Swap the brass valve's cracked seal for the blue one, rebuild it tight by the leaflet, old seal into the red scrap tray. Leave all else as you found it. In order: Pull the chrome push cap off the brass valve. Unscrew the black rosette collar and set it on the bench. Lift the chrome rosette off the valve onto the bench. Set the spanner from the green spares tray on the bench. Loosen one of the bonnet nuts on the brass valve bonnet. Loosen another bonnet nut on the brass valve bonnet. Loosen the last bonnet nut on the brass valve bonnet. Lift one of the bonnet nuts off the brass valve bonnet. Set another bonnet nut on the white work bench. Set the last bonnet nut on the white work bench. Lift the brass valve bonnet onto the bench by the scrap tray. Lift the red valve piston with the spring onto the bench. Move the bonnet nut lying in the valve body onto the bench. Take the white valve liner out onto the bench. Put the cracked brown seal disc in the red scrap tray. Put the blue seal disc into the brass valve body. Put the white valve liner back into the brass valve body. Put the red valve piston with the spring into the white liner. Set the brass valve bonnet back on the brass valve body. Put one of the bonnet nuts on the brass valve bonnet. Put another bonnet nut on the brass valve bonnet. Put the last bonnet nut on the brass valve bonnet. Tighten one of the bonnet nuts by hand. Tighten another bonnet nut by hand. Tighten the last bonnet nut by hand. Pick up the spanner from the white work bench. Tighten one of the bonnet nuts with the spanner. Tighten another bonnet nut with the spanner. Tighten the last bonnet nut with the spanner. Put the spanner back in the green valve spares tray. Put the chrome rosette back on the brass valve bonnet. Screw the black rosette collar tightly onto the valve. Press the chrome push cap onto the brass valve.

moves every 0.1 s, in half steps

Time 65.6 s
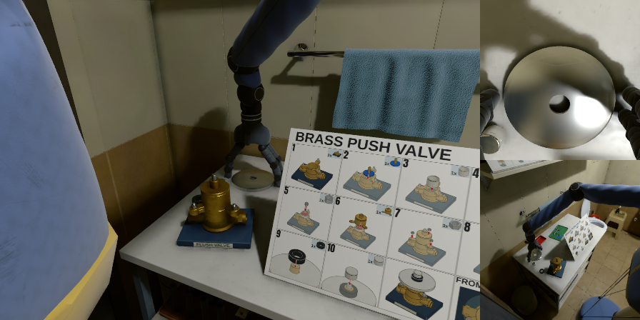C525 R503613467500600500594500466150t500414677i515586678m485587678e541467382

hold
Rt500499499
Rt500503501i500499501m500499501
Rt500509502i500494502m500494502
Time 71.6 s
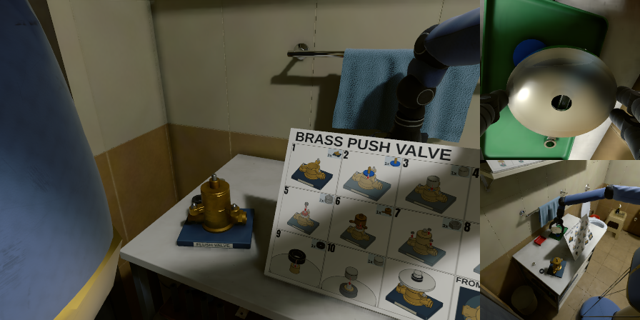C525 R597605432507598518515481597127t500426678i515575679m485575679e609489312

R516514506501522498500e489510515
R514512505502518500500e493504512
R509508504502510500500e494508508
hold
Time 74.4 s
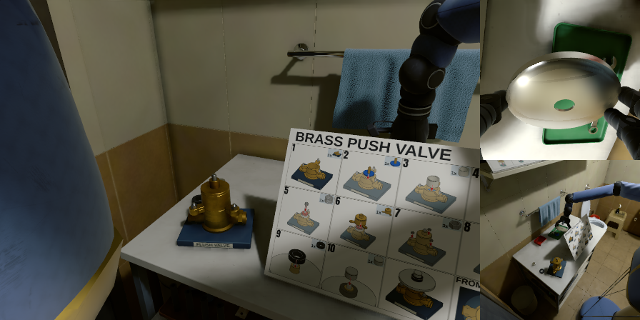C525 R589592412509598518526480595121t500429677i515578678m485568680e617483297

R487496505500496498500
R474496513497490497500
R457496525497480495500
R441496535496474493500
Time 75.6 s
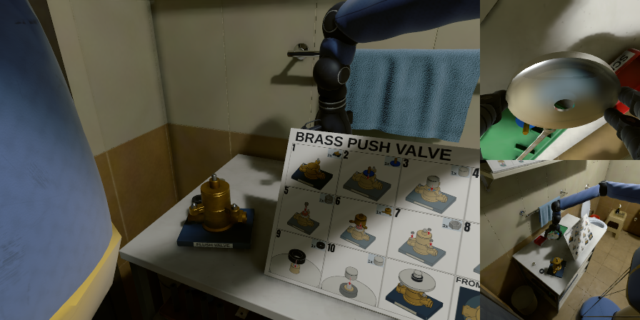C525 R554592434515597519469486594121t500429677i515578678m485568680e602480329

R435496537500472492500e463502550
R433496537501472489500e462502548
R432496535503470489500e462500546
R432498535502470491500e463500544
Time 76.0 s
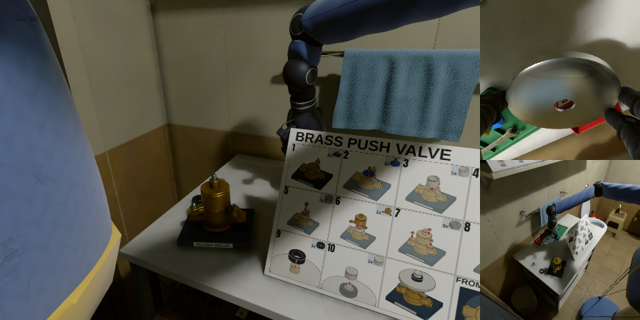C525 R540592442518595524448489585121t500429677i515578678m485568680e594480341

R435500537502472491500
R435502537504472491500i500477503m500500499
R436508534504470493500
R438516532506470492500
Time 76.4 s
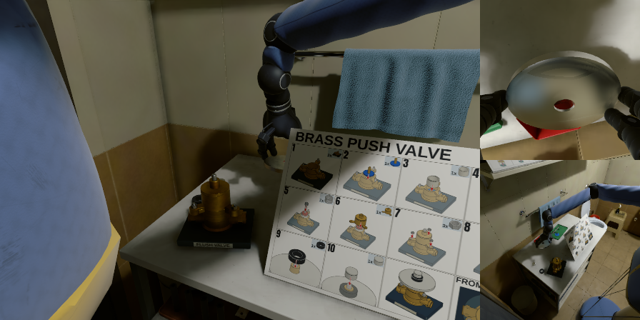C525 R527594451518594530430491571122t500429677i515578678m485568679e585481350

R438520532506470492500
R440524531506470492500e466528521
R440528531506472492500
R440530531508472492500
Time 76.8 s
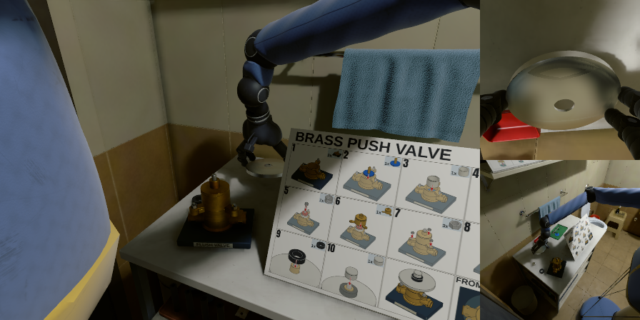C525 R514600458516591537416494553122t500429677i515578678m485568679e577485355

R445526528509472494500
R450522525507474496500
R464516519505482497500
R474510513504488499500
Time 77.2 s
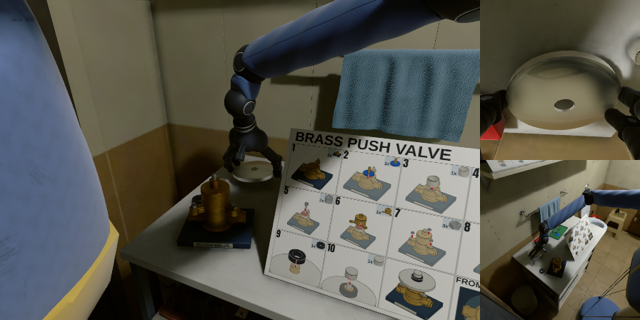C525 R504605464513589543408495538122t500429677i515578678m485568679e572488359

R484504504
R494498499502498500500
Re499496502
R498496499
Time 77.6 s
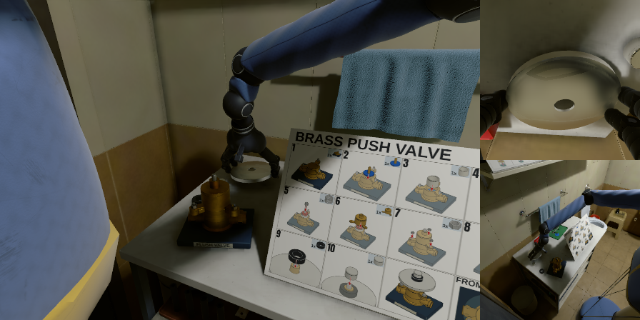C525 R503605464513589544407495536122t500429677i515578678m485568679e571488359

hold
hold
hold
R502504500
R509514502
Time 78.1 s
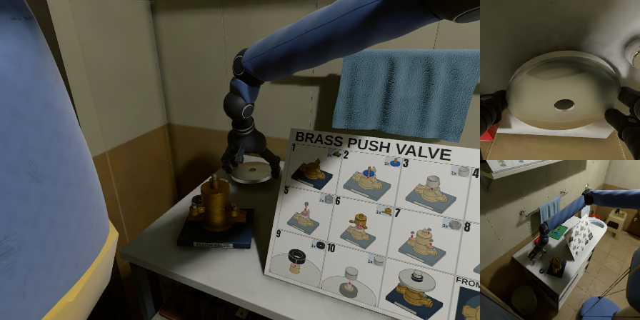C525 R504607465513589544407495536122t500429677i515578678m485568679e571488359

R511520503
R511520503
R507516502
R502510500
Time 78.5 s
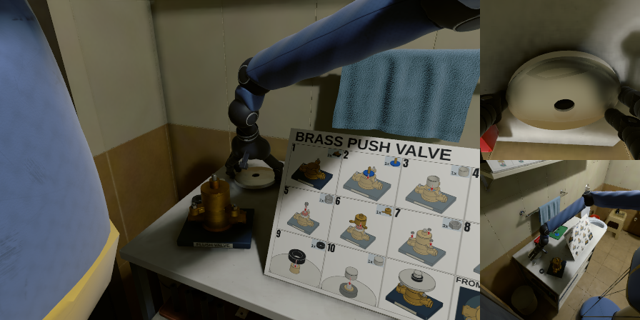C525 R506611465513589544407495537122t500429677i515578678m485568679e571491358

R498508499
R498512499t500510501i500482503
R500512498t500504500i500494501
Rt500500501i500501500m500501500
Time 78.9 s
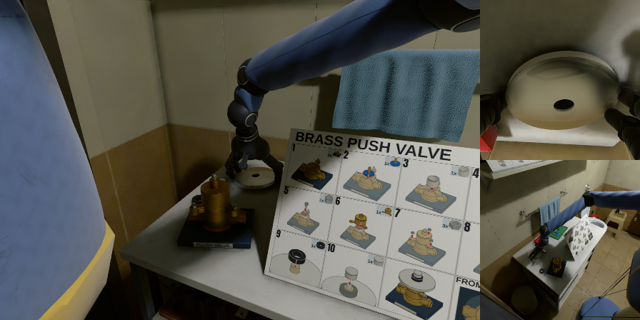C525 R506612466513589544407496536123t500428677i515578677m485568679e570491359

Rt500498500i500503500m500503500
Rt500497500i500503500m500504500
Rt500495500i500504500m500505500
Rt500484500i500512501m500514500
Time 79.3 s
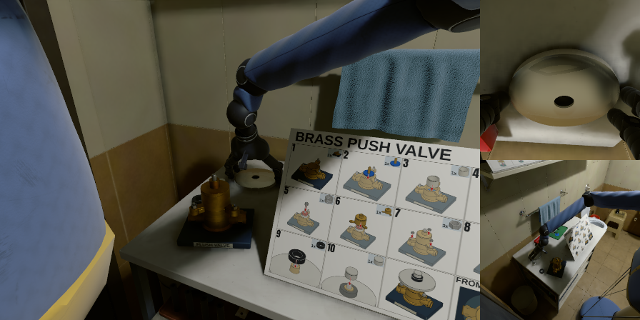C525 R506612466514589544407497536129t500427677i515583677m485573679e570491359

Rt500483499m500514499
Rt500484498i500508500m500510499
Rt500491497i500501500
Rt500496499
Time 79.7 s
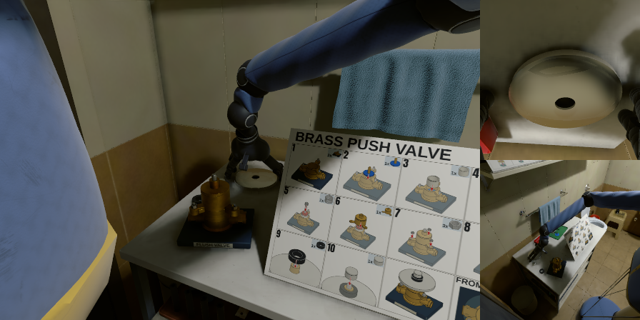C525 R506612466514589544407496536152t500408675i515594677m485586678e570492359

Rt500500499i500498501m500501500
Rt500502501
Rt500503501i500493501
Rt500507503i500494502m500498501
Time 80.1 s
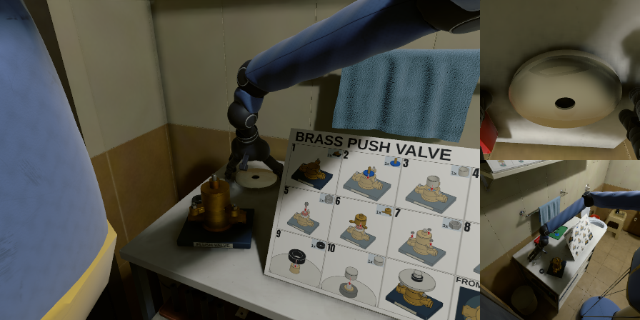C525 R506612466513589544407496536152t500407675i515593677m485587678e570492359

Rt500511504i500492503m500495502
Rt500514505i500490504m500492502
R497504497t500515505i500489504m500492502
R495494497
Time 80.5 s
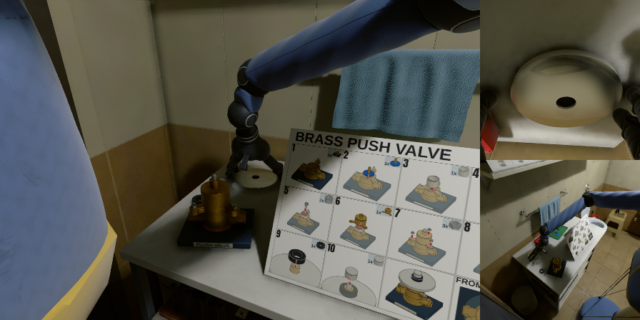C525 R506612465514589544407496536148t500413677i515589679m485579680e570492359

R496482499m500498501e508490498
R498466500497500503500t500506501i500496501m500501500e509480502
R500452500493500504500t500491497i500503497m500509497e507474504
R498454500486500503500t500490497e493474514
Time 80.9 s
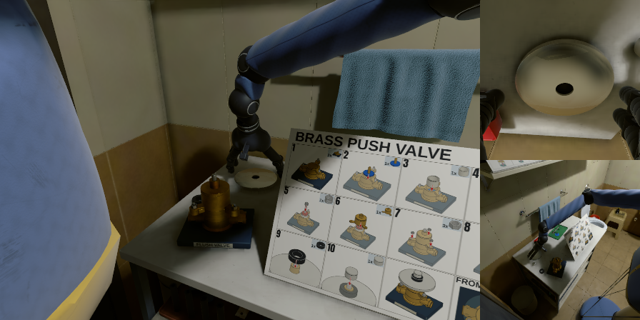C525 R507605465512591541407496536143t500417678i515583680m485582679e572487359

R498462500480500503500m500507498
R497466503478500503500
R497470503478502503500
R496482501
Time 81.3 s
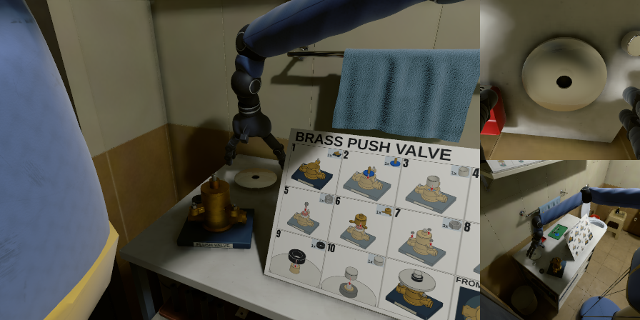C525 R506599466509596527407498537152t500412677i515586678m485587678e568482364

hold
hold
R498484499492500502500
R498474499484500504500
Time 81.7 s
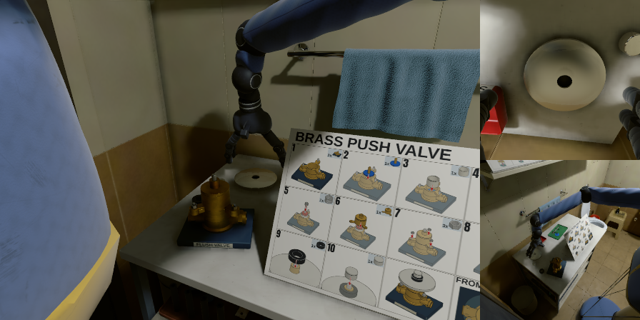C525 R507597465508597523407499537152t500412677i515586678m485587678e566481365

R496480501
R496494499496500499500
hold
hold
hold
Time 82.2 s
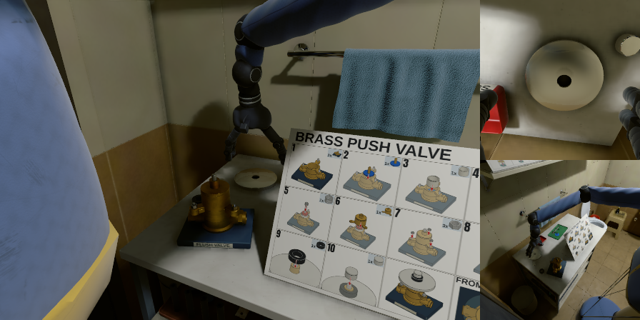C525 R506595465508598520407500537152t500412677i515586678m485587678e564480367

hold
hold
R500500500
hold
R500498498
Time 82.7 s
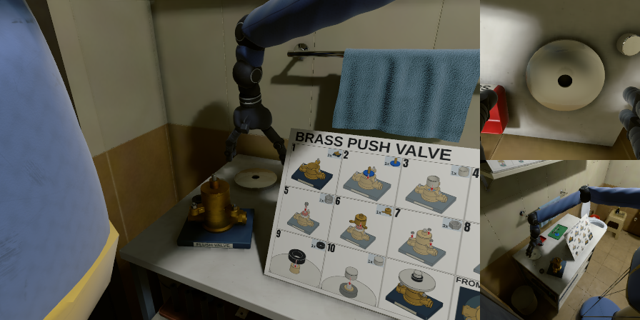C525 R507596466508598519407500537152t500412677i515586678m485587678e564480367

hold
hold
R509496494500508502500t500509500i500491500m500491500
R522496488499516504500t500512500i500488500m500488500
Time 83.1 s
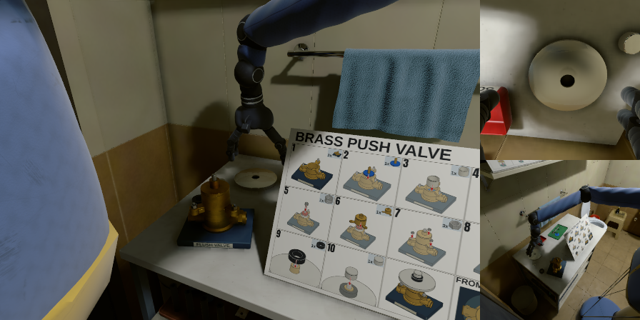C525 R509596465508598519409499541141t500417677i515581678m485581678e565480366

R535498481499522504500t500511500i500488500m500489500
R542498477499526504500t500507500i500488500m500489500
R546498476499528506500t500505500i500488500m500489500
R544496479501528506500t500505500i500488500m500489500
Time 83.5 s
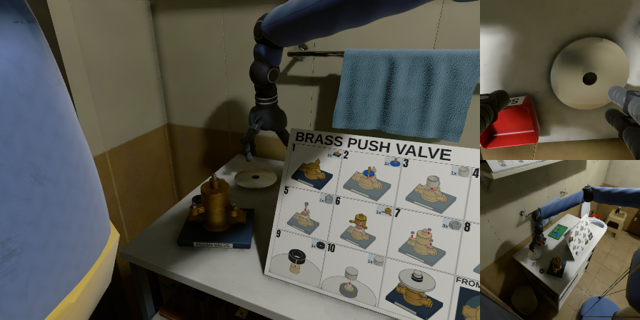C525 R518596460507598517419495558116t500428677i515565678m485567678e572482361

R546498478501528506500t500506500i500488500m500489500
R544500477501524506500t500508500i500488500m500488500e531504474
R546500478501516504500t500508500i500488500m500488500
R547498480500512502500t500509500i500488497m500488500
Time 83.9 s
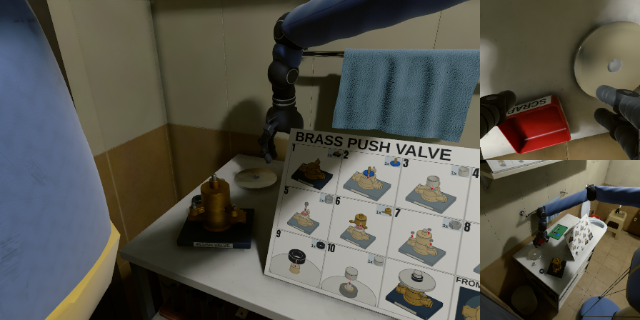C525 R529596456506598517429492570093t500437677i515551678m485553678e580483354

R546500478t500509499i500488491m500488494
R546500478500504500500t500509499i500487485m500488489
R544502479500506502500t500509499i500488485m500487483
R544502477500510502500t500510497i500489491m500489488
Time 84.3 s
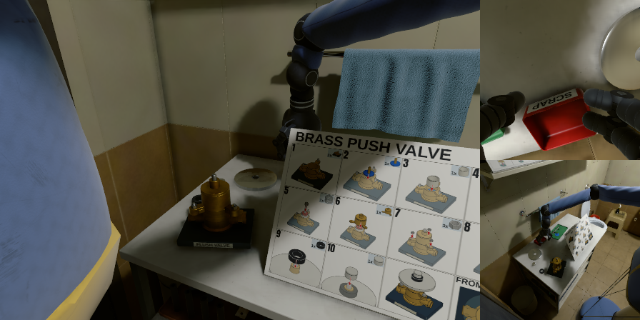C525 R539597451506598517433491574064t500448676i515533662m485535664e587483347

R543502475500514502500t500512491i500490497m500490493
R545502474501518504500t500512487i500489499m500490498
R543502475501518504500t500513486i500495500m500489499
R543502473501518504500t500511491i500495500m500495500e525502469
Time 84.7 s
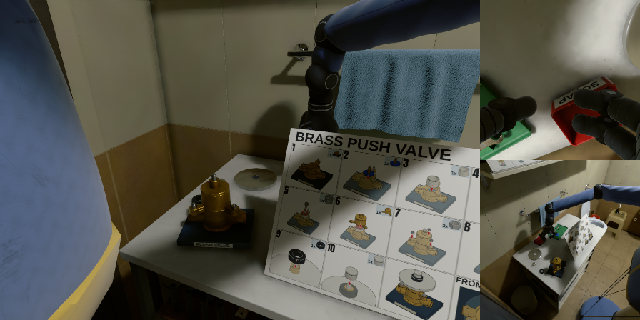C525 R549598446505598517443489582036t500465661i515523660m485523660e593485339

R543502473501518504500t500508496i500497500m500495500
R545502474503520503500t500506499i500497500
R545502474503520503500t500505500
R543502473503518503500t500507500
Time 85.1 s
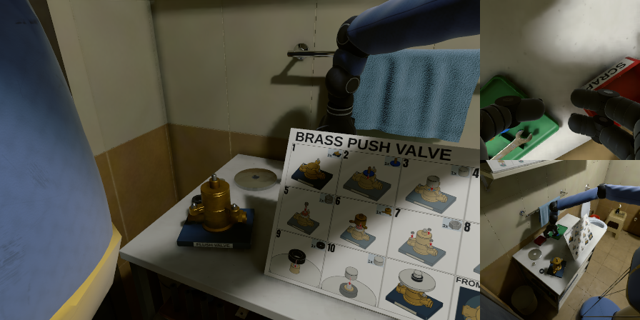C525 R560599440505598518457486589025t500473659i515520660m485520660e599485331

R543502473502518501500t500503499i500499499
R543502473502518501500t500505498i500496499m500497499
R543502475503518503500t500501500i500499500m500499500
R543502475503518503500t500503499i500498499m500497499e521500466
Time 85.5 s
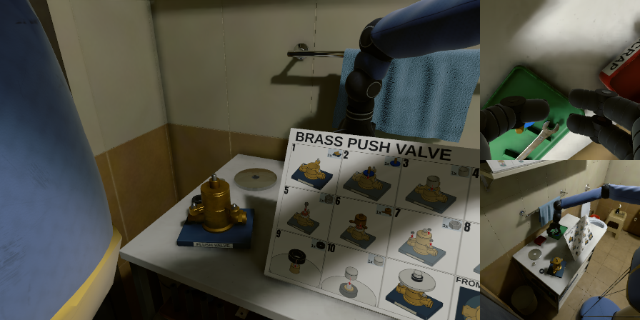C525 R570600435506598519470483594019t500477658i515518660m485519660e605487322

R541502475503518503500t500501501i500502501m500502501
R539502476503518503500
R538502478502518501500
R535502485502518501500i500501500m500501500
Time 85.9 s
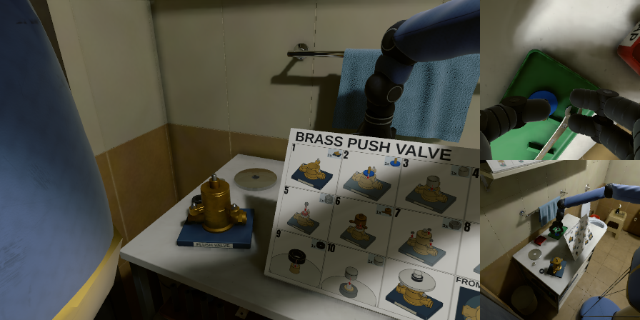C525 R579601430506598520483481597019t500478659i515520660m485520660e609487315

R532502494502516501500
R529504499502516501500
R526504504504518501500
R526504504504518501500
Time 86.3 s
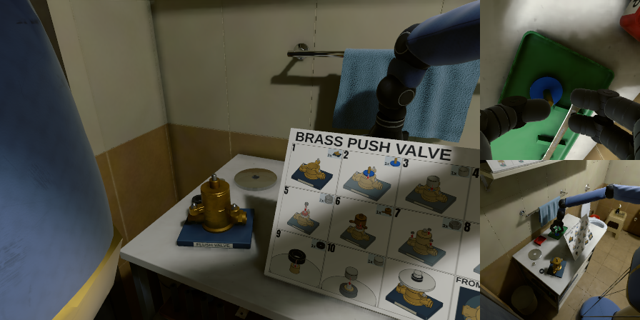C525 R586603431507597522496479598019t500478659i515520660m485520660e610488312

R523504503502516501500
R521502503502514501500
R517502504504512501500
R516500504504510501500
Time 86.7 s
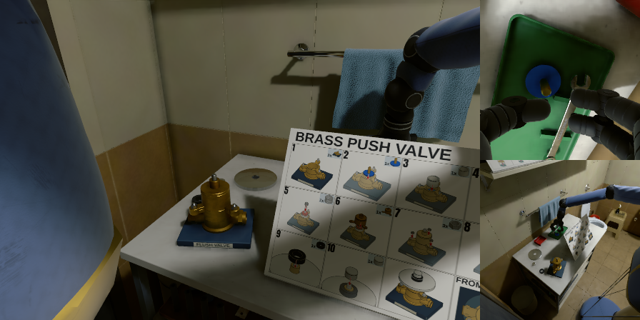C525 R591605432508597523507477597019t500478659i515520660m485520660e610489310

R515500502502510500500
R515500502502510500500
R513502503502512501500e499502502
R513502503502512501500
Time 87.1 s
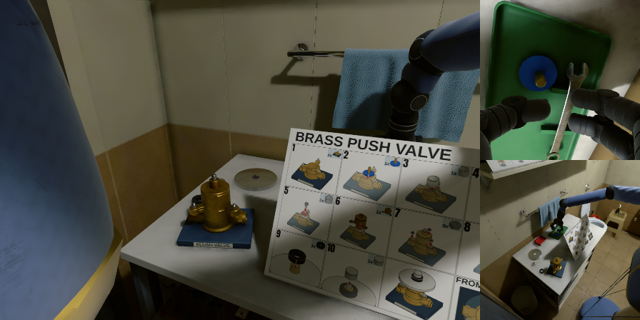C525 R595606433509597523515475596019t500478659i515520660m485520660e610490310

R515500502504510499500
R515500502504510499500
R515500502502510500500
R514502505502510500500
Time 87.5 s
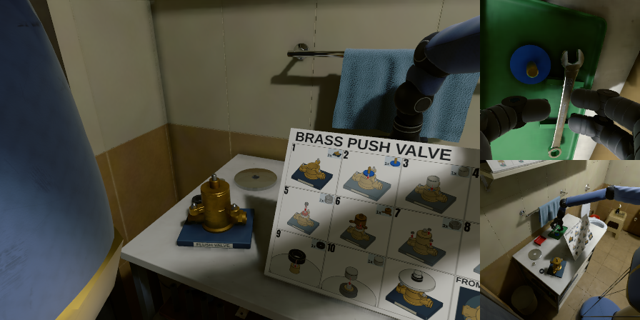C525 R599606433511596524522474594019t500478659i515520660m485520660e610490310

R514502505502510501500
R513502503502510501500
R508498500502508500500
hold
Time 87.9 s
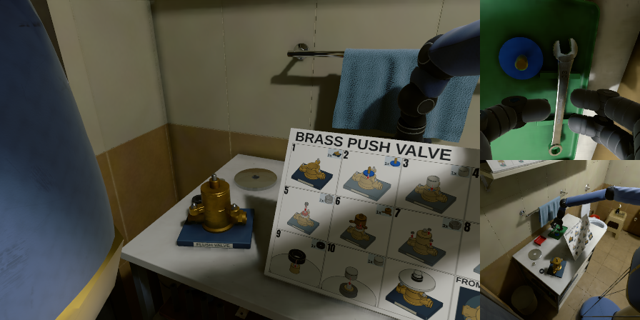C525 R601607434512596525529473592019t500478659i515520660m485520660e610491310

hold
hold
R498498499
hold
R504498499502504500500
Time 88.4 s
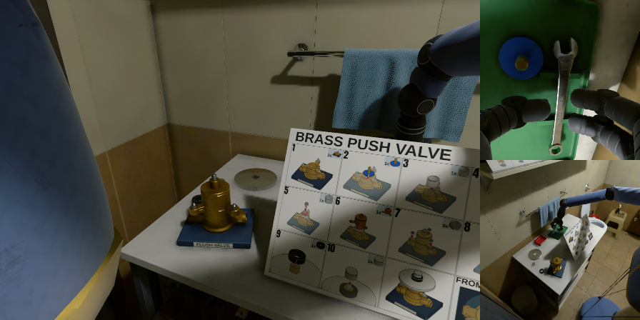C525 R601607434512596525529473592019t500478659i515520660m485520660e610492309

R509498502502506500500
R506498501
R500496500500502500500
hold
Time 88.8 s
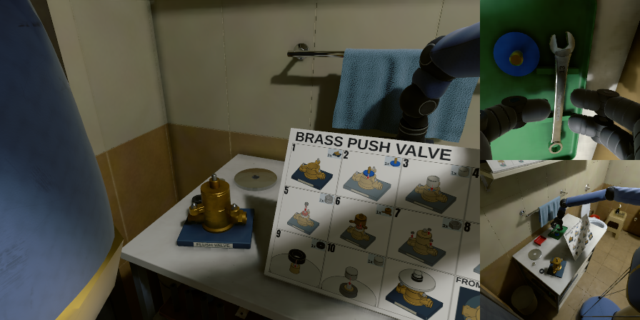C525 R603608435513596525531472591019t500478659i515520660m485520660e610492309

hold
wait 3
R496494499
hold
hold
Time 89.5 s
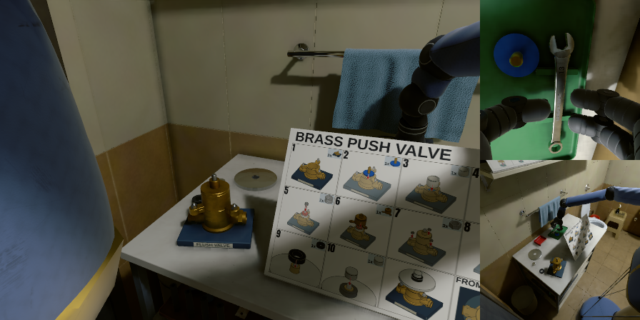C525 R603607435513596525532472591019t500478659i515520660m485520660e610492309

hold
R500506502
R501516504
R501520504
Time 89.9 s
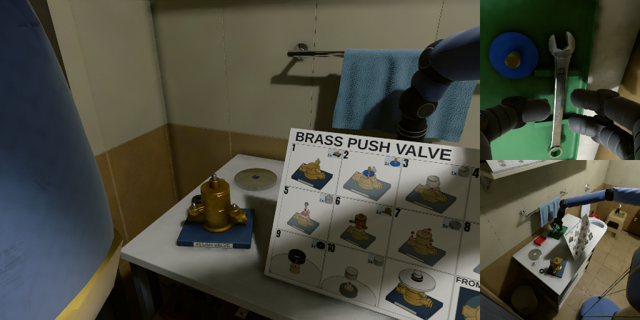C525 R603610435513596525531472591019t500478659i515520660m485520660e609493310

R501518504
R499516502
R498512500
hold
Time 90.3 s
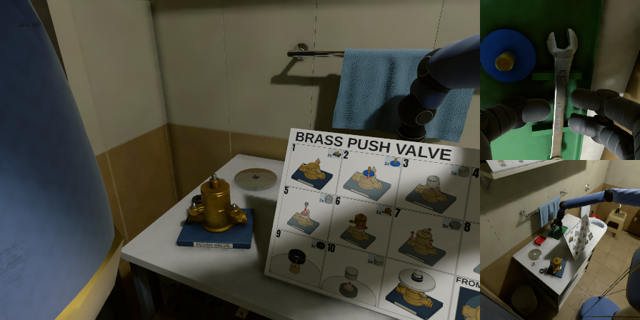C525 R604614436513596525532472591019t500478659i515520660m485520660e608495311

R498498499
Rt500505500i500496500m500496500
Ri500495500m500495500
Rt500505500i500495500m500495500
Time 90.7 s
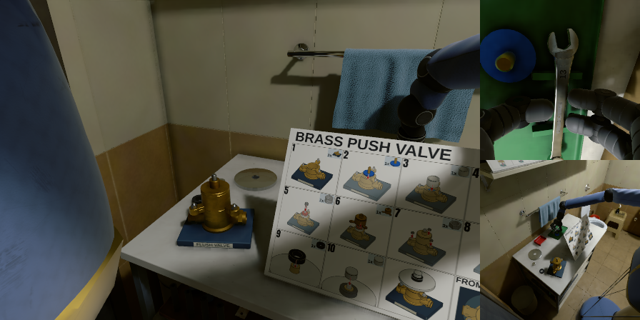C525 R604614436513596525532472591012t500482659i515517660m485517660e608495311

Rt500504500i500495500m500495500
Ri500495500m500495500
Rt500498500i500500499m500495500
Rt500500499i500499499m500499499
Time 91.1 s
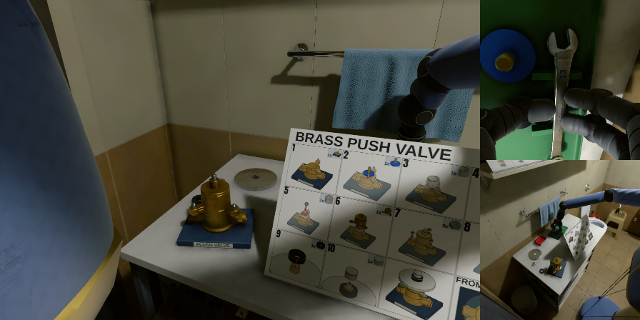C525 R604614436513596525532472591008t500483659i515514660m485512661e608495311

Rt500502498i500498498m500499498
Rt500504498i500497499
Rt500503499
Rm500498499
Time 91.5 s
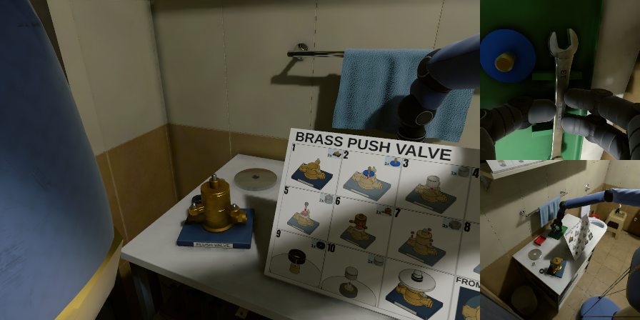C525 R604614436513596525532472591006t500485658i515514660m485513660e608495311

hold
hold
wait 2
R496492499
R495486495
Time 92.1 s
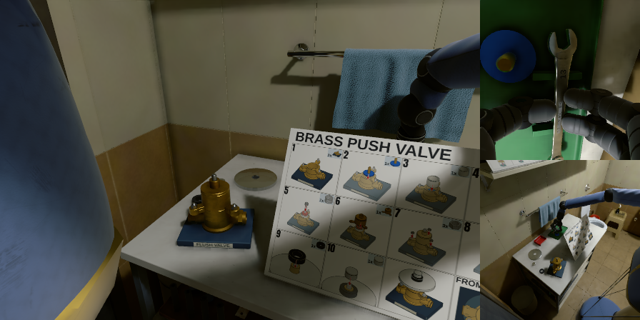C525 R603613436513596525532472591006t500485658i515513660m485513660e608495311

R494478491e505488497
R492472485
R490470484
R492476485
